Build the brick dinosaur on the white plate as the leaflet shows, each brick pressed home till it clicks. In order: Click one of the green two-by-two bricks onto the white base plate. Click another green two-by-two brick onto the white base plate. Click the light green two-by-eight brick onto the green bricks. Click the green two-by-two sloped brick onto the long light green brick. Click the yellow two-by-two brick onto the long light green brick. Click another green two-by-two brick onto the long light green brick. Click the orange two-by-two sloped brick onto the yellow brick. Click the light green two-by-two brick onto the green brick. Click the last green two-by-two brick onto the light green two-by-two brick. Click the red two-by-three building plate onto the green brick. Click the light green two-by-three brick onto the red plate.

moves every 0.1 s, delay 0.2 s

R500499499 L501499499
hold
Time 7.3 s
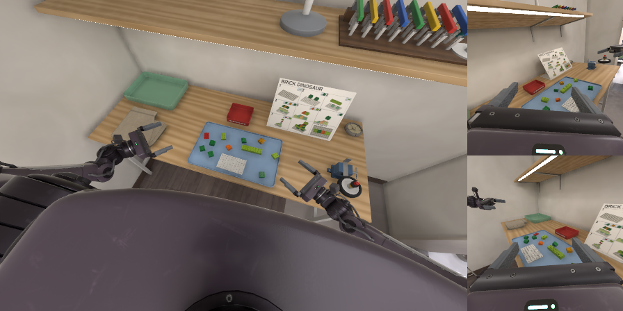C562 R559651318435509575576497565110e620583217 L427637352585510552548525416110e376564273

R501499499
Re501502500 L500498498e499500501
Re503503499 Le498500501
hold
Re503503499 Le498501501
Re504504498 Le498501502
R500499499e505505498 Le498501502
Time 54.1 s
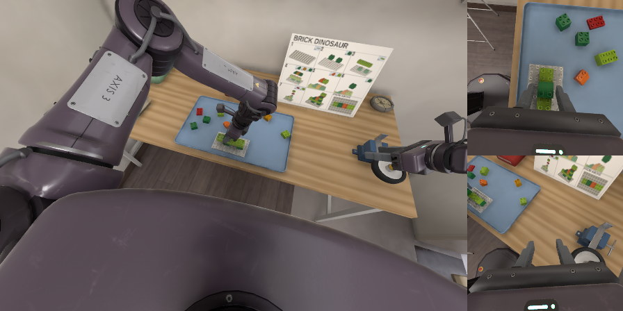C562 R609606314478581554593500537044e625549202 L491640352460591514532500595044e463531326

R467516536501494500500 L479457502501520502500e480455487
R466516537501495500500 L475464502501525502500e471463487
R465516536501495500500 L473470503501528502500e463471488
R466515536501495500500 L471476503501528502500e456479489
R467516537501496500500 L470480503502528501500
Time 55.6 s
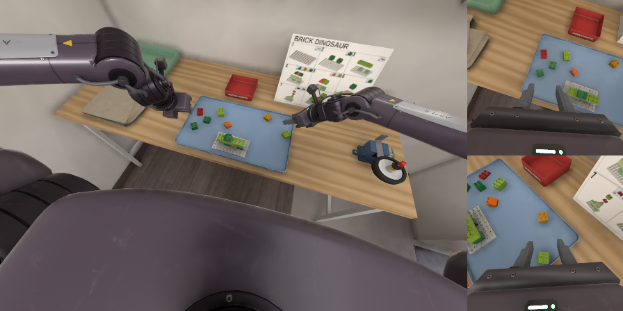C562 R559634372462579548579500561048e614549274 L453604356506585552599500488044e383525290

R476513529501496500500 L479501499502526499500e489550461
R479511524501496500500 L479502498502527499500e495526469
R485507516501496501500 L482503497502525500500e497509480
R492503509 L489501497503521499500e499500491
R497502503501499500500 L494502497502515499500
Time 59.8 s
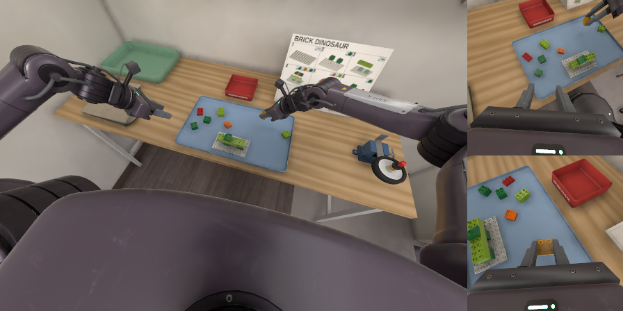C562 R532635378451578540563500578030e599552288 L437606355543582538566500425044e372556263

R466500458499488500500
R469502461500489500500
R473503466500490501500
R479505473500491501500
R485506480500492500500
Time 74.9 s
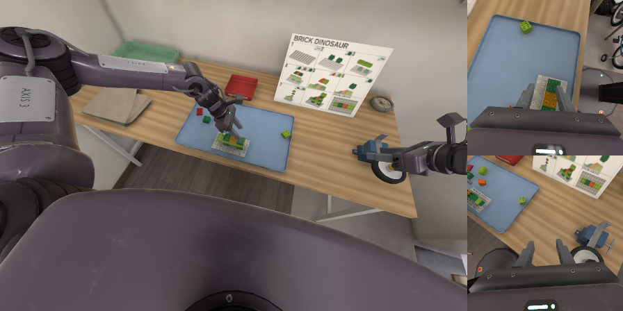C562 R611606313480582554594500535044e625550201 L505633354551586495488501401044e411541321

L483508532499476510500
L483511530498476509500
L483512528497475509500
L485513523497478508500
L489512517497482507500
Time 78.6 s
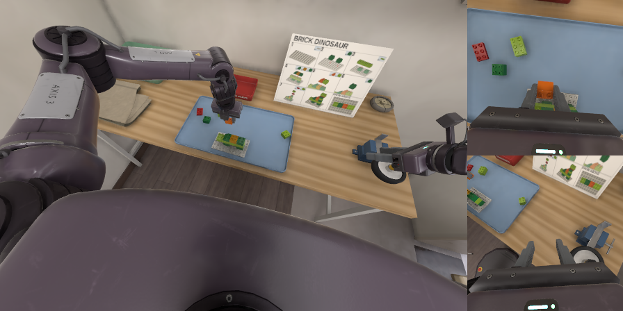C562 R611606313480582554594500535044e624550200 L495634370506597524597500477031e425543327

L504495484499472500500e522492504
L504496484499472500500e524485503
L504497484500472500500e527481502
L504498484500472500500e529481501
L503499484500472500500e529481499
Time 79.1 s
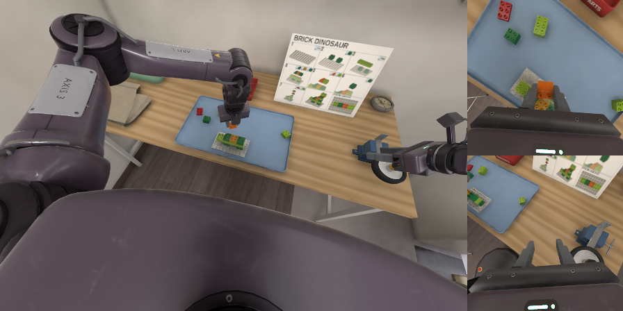C562 R611606313480582554594500535044e624550200 L498632361493597523596500529031e434539329

L503500485500471500500e529481497
L503500485500471500500e526488497
L503500486500472500500e523492497
L502502487500474500500e518498498
L502502489500476500500e514501499
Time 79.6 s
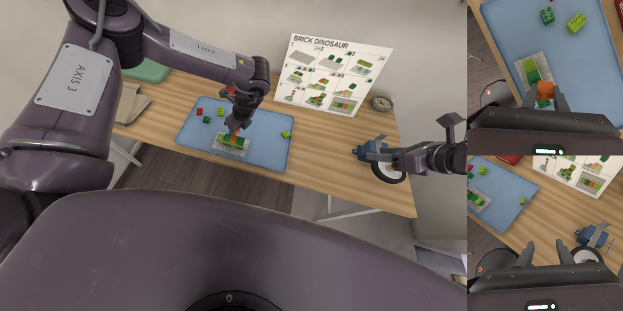C562 R610606313480582554594500535044e624550201 L500632353482597516567500574031e448529328

L501502491500481500500e512498498
L501502494500486499500e509500499
L500502496500491499500
L499502497500495500500
L499502498500498500500
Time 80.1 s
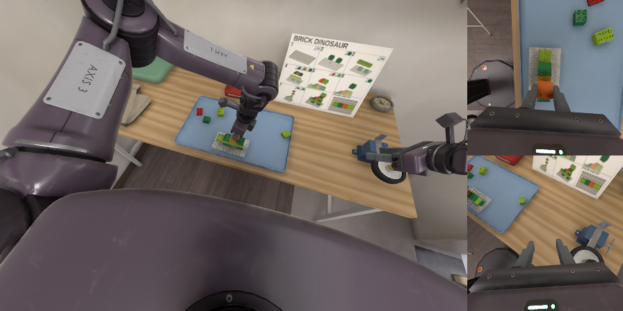C562 R610606313480582554594500535044e624550201 L501633349477597509536500593031e455528327

L500501499
hold
L499500499500500500500
hold
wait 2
L494501501
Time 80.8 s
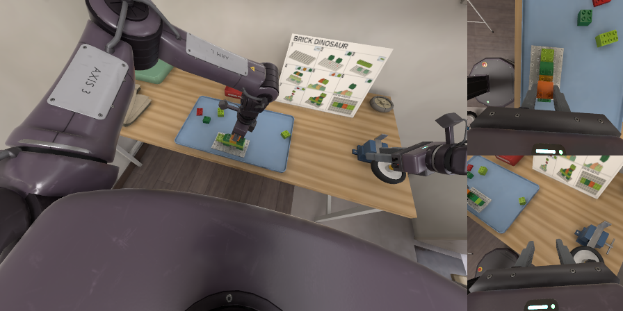C562 R610607313480582554594500535044e624550201 L502635348477597508533500594031e456530327

L490503502500499500500
L492505501
L497506500
L498504499
L497502499
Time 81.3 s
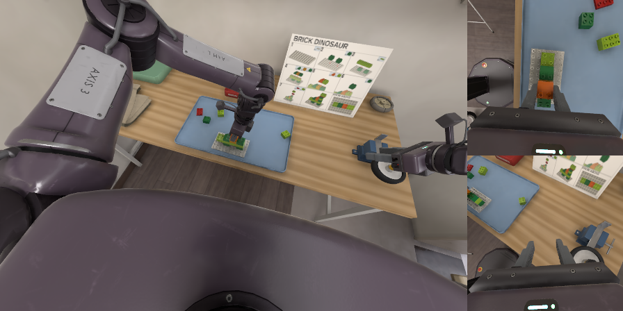C562 R610606313480582554594500535044e624550201 L499636349477597507532500595031e454530328

L497503500
L497503501
L498505500
L498507499
L499508498
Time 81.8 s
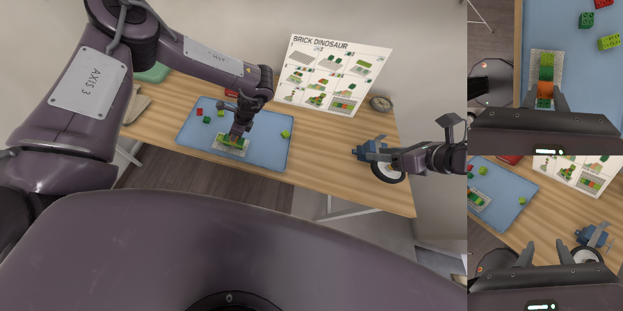C562 R610607313480582554594500535044e624550201 L499637350477597508532500595031e454531328

L498509498
L498510498
hold
hold
L498505499
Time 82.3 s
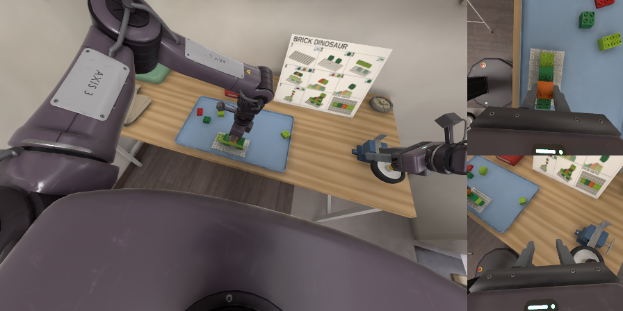C562 R610607313480582554594500535044e624550202 L499638350477597508532500595031e455532329

L498500499500500500513
L499499499
hold
hold
hold
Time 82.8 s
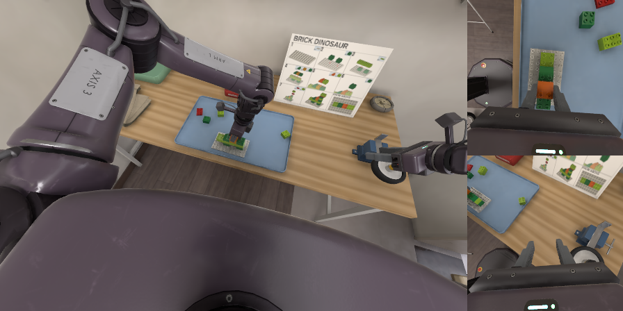C562 R610607313480582554594500535044e624550201 L499638349477597508532500595031e454531328

hold
R498500500 L498498499
R492504506500499500500 L498488500
R484509514500498500500 L496476500500501500500
R476516524500497500500 L490465501500508501500e490473494
R469521531501497500500 L483458501501516502500e489459488
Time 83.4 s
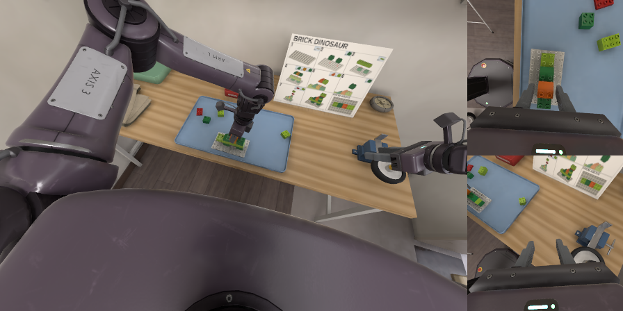C562 R609607314479582554593500536044e625550202 L499636349476597508532500595044e454530328

R466524534501498500500 L476461503502522503500e483459486
R465524534501498500500 L471468503502526504500
R465523534501497500500 L468475503503527504500
R465523535501497500500e497494557 L467479503503527504500
R465524535501498500500 L466483504504528503500e460489487
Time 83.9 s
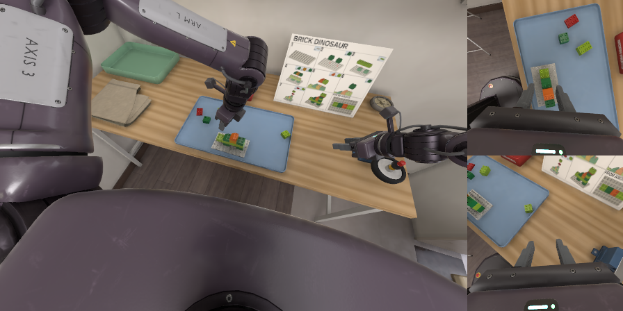C562 R593619331476581553591500540044e629545223 L489616351476595518561500580044e444512322

R466523535501498500500 L466486504504528503500
R465524534501498500500 L465489503504527503500
R466523535501498500500 L466490503504528502500e441513480
R468522532501498500500 L467491503504528501500e430533478
R471519529501497500500 L466493503505528501500e430541470
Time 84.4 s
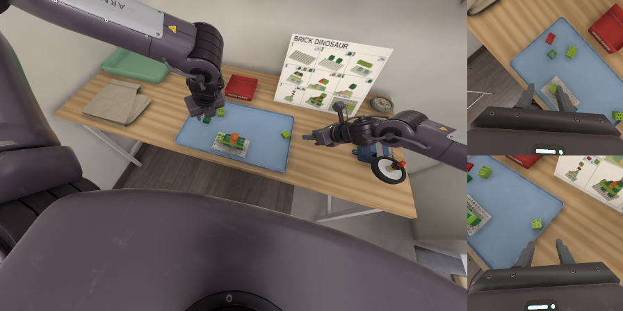C562 R575633350474581553589500545044e625544253 L471607353485592536592500538044e420505313

R478513521 L466495503505528500500
R486508513501499501500 L467496502505528500500
R494503506501499501500 L470497501505528500500
R499502502 L474498500505528499500
L475500500505528498500
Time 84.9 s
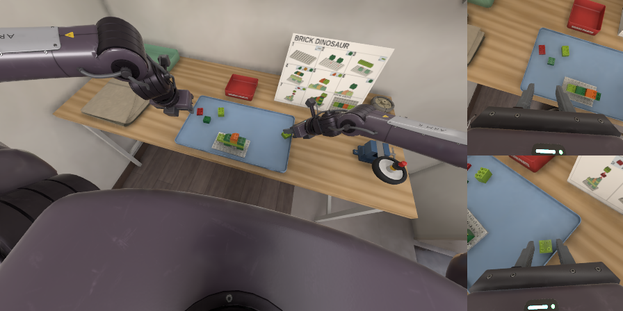C562 R562642364471580552588500548044e617549270 L454604355507589546599500486044e384527292

L475501500505528498500e488542458
R500499499 L478503500504526498500e494523468
L483504498503523498500e498511482
L491502499503517498500
L495503499502510499500
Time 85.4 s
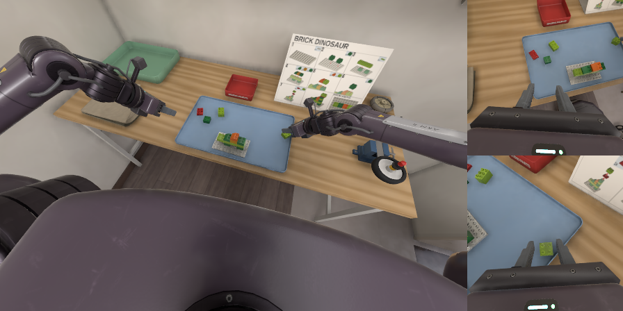C562 R562643365471580552587500549044e616550271 L440604356534584543579500439044e372554267

L498503499501505500500
L500502498
R501499499
hold
hold
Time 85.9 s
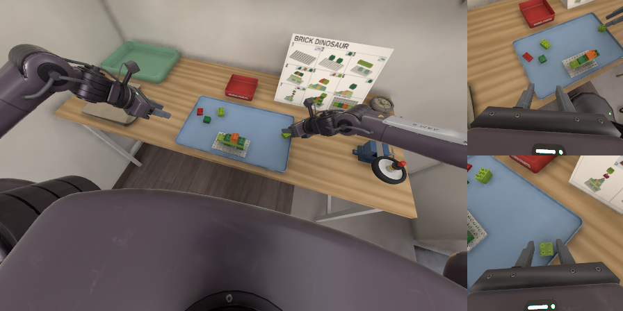C562 R561643365470580552587500549044e616550271 L437606356543582538566500425044e372556264

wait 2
R502500499 L502499499
hold
R501499498
L501499498
hold
R500501499
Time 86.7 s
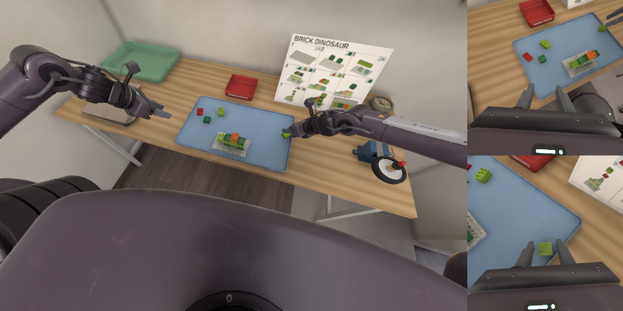C562 R562643365470580552587500549044e616550271 L437606356543582538567500425044e372556264

R499510498
R499519497500501499500
R499520497
R499515499500500500460
R500509499500500500460
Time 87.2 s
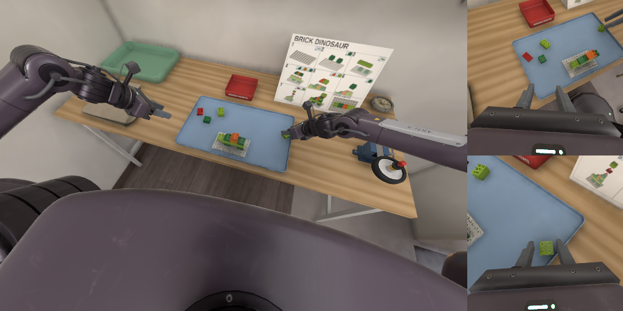C562 R562647364471580552588500548044e615552272 L437606356543582538567500425044e372556264

R501504498500500500460
hold
R501499499500500500464
R500499499
hold
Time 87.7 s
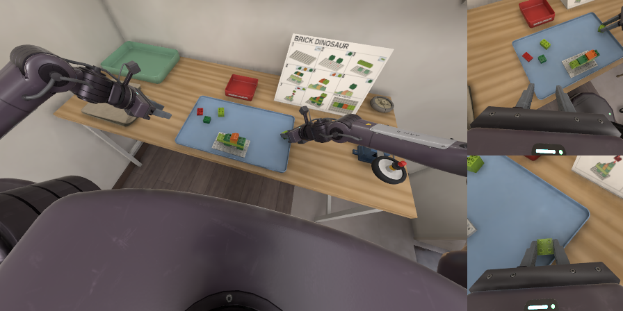C562 R561652364472580552588500548031e614555273 L437606355543582538567500425044e372556264

hold
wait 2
R500490499
R499479498
R492467495501496500500e505482496
R482461492500491501500e503480498
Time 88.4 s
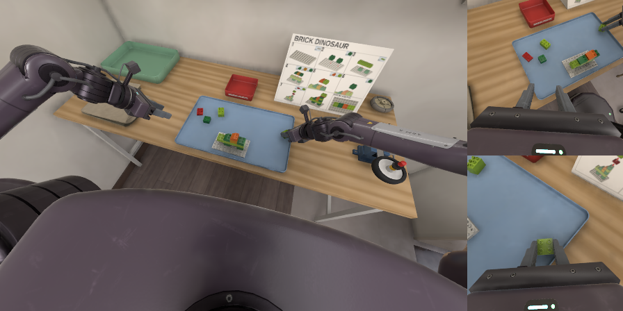C562 R561649364472580552588500548031e614554273 L437606355543582538567500425044e372556264

R470463488500487501500e500482502
R462471484500483500500
R456481481500481500500
R452487480500481500500
R451493479500481500500
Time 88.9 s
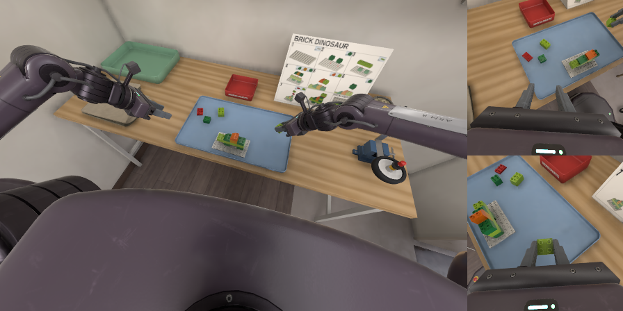C562 R546632358460580545575500567031e616545272 L437606356543582538567500425044e372556264

R452496480500481500500
R456500480500481501500
R463503482500483501500
R473504487500486500500
R482505490500489500500
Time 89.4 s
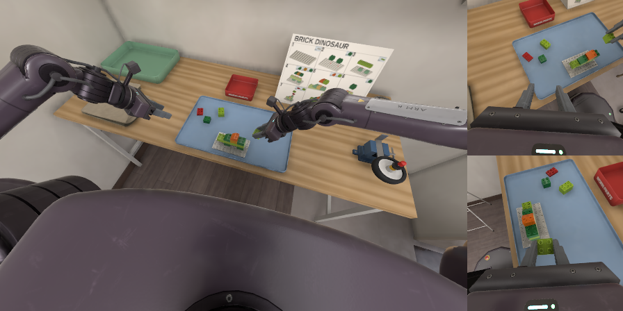C562 R521630348447580528546500589031e609543280 L437606356543582538567500425044e372556264

R490506494500493500500
R496505497500496500500
R498502498
R500501499
R501500499e498497502
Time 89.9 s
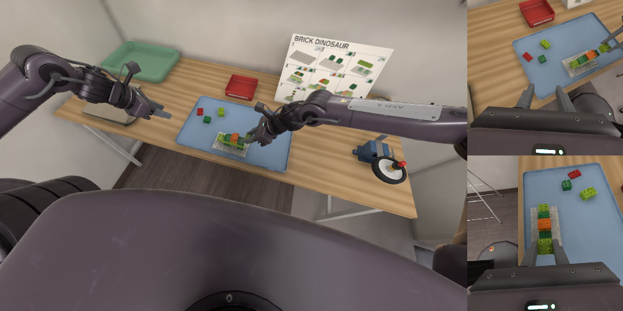C562 R513633344444580519532500595031e604544285 L437606355543582538567500425044e372556264

hold
hold
hold
R495499501
R489500504
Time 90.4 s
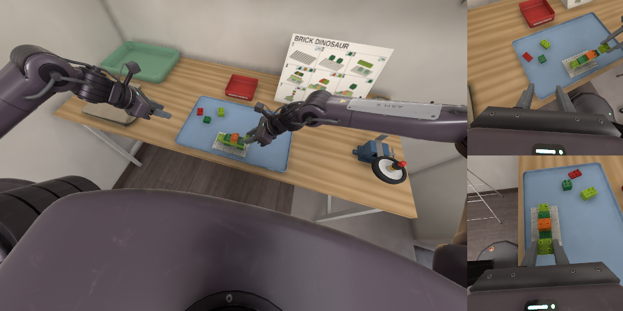C562 R513633344444580519532500595031e603543285 L437606355543582538567500425044e372556264

R487501505
R489502504
R494504502
R498506500
R499505498
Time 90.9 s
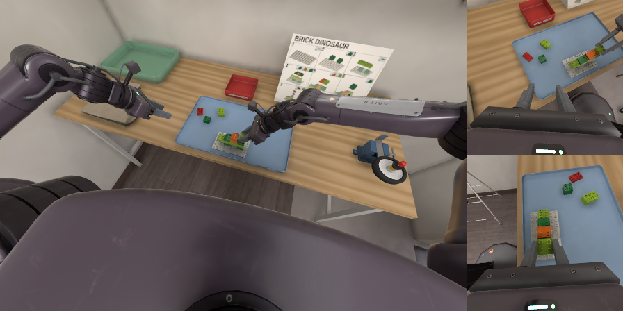C562 R508634347444580519532500595031e599544288 L437606355543582538567500425044e373556264

R498502498
R499503499
R500502501
R501503501500500499500
R501506500
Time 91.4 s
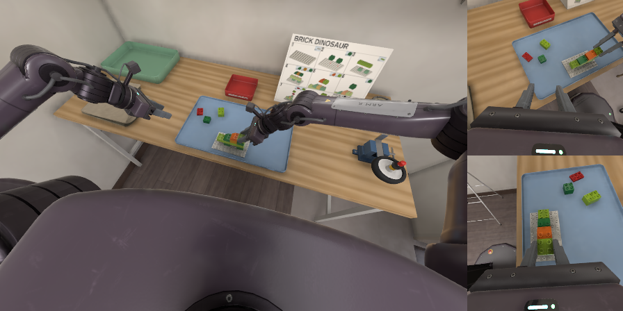C562 R506635347443580519532500595031e598546290 L437606356543582538567500425044e372556264

R502510499
R502512499500501499500
R502512499
hold
hold
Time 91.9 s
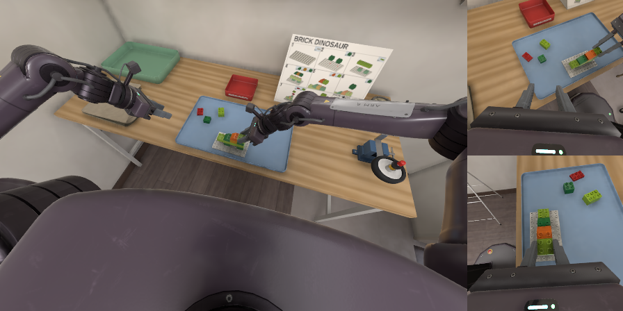C562 R506636348444580519532500595031e597546291 L437606356543582538567500425044e372556265

R501506499
R501501499500500499514
R501499499
hold
hold
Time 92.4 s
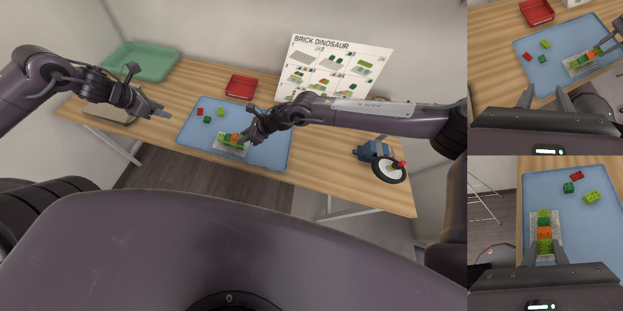C562 R507636347443580519532500595031e598546290 L437606356543582538567500425044e372555264

hold
hold
R501498498 L501500499500499500504
R501489498 L504503503500496500500
R504478498500501500500 L508508507500492500500
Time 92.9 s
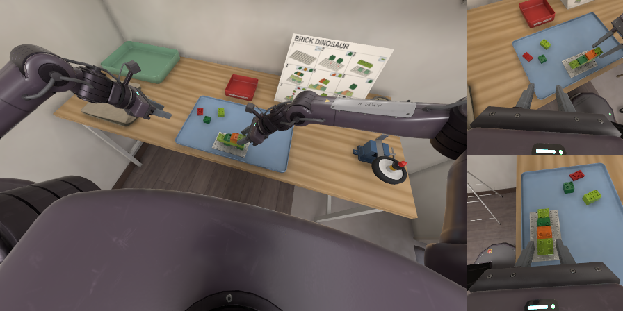C562 R507636347444581519532500595045e598546289 L437606356543582538567500425044e372556264

R512466496500503500500 L515518515501489500500e501481520
R522459492500506500500 L522526522501487500500e505474533
R533462489500509500500 L526529525501487500500e511475544
R540469486500510500500 L527530526501487499500e516480549
R545475484500511500500 L526531526501487499500e521488551
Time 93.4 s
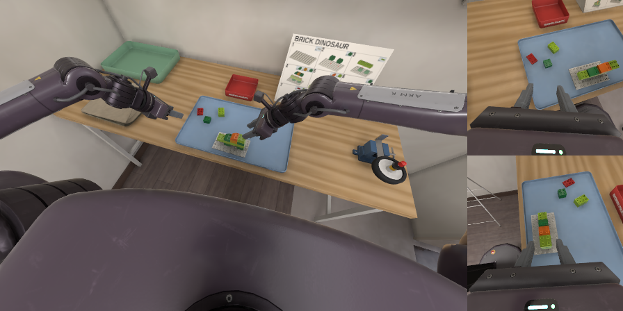C562 R514620345446581523539499592045e604539284 L445616364535582546579500439048e374549272

R546479484500511500500e528491460 L525530527501488500500e525496550
R547484483499510500500e525494459 L526530526501488500500e530501549
R549487483499511500500e523498456 L526530525501487500500
R550489483500511500500 L523526523501488500500
R550490482500510500500 L518521519501490500500
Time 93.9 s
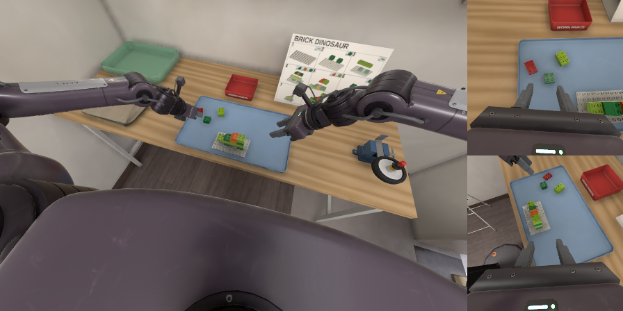C562 R538608337452581534557500582045e621533262 L458633379524581553591500459048e385543298

R550493481499510500500 L512514513501491500500
R550494482499511499500 L507508507501493500500
R550494482500511499500 L503504503501496500500
R550496482500511500500
R550497482499511500500 L500499500
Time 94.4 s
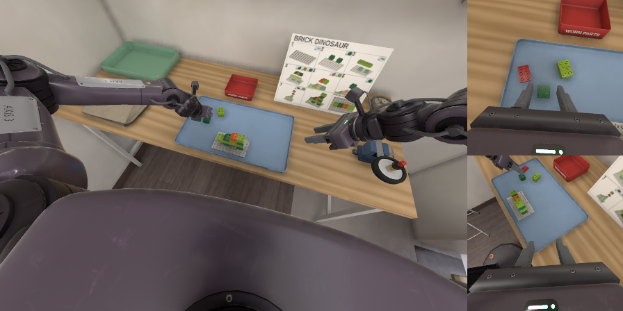C562 R566604327460581543573500569045e629537235 L465642387514581557597501475048e398547313

R550498483499511499500
R550499483500512499500
R550501483500513500500
R546503484499512500500
R540504486499512499500e493511482
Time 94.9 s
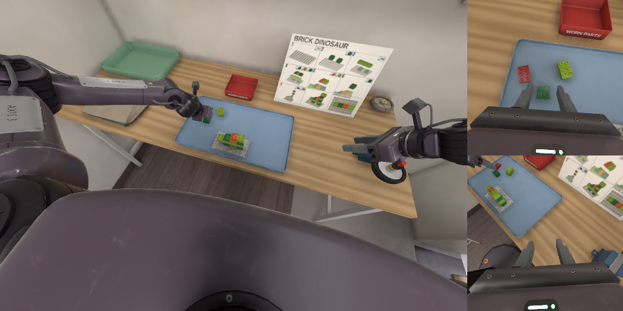C562 R594603318470581550586500551045e628546211 L466642388514580558597501475048e399547313

R528505490499510499500e495510488
R517504494500506500500
R508504496500503500500
R502502498
R499501499
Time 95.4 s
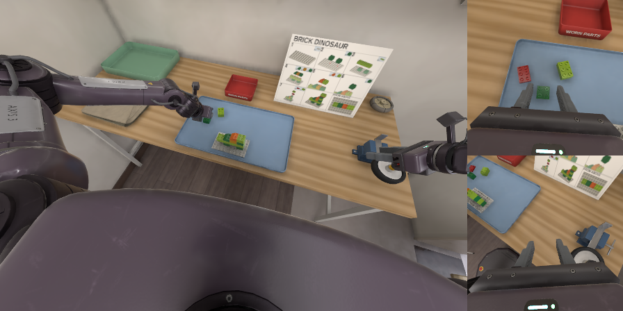C562 R611606313479582554593501536045e625552201 L466643388514580558597501475048e399547314

R499500499
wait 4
R498499500 L498500499
hold
R498499499
hold
